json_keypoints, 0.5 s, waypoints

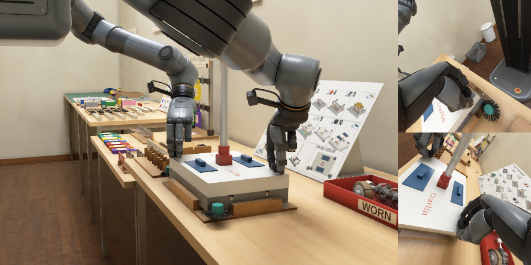R 548 -95 917, 0 -2 -100, 35 94 -2, 33, tips 16 23 123, 26 72 125, 6 72 125, -13 42 58. L 384 135 919, -1 2 -100, 33 94 1, 34, tips 17 -21 124, 26 -72 125, 6 -71 125, -13 -41 59. Base. Camera 84 -846 1130, 34 92 -16, 94 -35 0
{"right": {"points": [547.6, -92.4, 1037.1, 538.6, -119.9, 917.6, 557.4, -70.1, 916.6], "thumb": [16.3, 22.6, 123.4], "index": [25.8, 72.3, 124.7], "middle": [5.6, 72.3, 124.9], "ring": [-13.4, 41.5, 58.2]}, "left": {"points": [385.4, 133.5, 1038.8, 393.2, 160.8, 919.1, 375.5, 109.7, 918.5], "thumb": [16.6, -21.3, 123.8], "index": [25.8, -72.4, 125.2], "middle": [5.6, -71.5, 124.8], "ring": [-13.4, -41.4, 58.7]}, "base": [0.0, 0.0, 0.000]}

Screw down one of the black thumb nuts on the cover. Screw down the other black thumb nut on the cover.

{"right": {"points": [547.8, -93.4, 1038.7, 561.4, -114.0, 918.9, 536.0, -74.5, 918.5], "thumb": [17.3, 26.1, 123.4], "index": [25.9, 68.3, 124.7], "middle": [5.6, 67.5, 125.0], "ring": [-13.3, 40.0, 66.5]}, "left": {"points": [385.4, 132.9, 1038.9, 370.8, 152.8, 919.3, 396.7, 115.2, 918.6], "thumb": [16.5, -25.4, 123.8], "index": [24.9, -66.5, 125.2], "middle": [5.6, -67.6, 124.8], "ring": [-13.3, -39.9, 66.0]}}
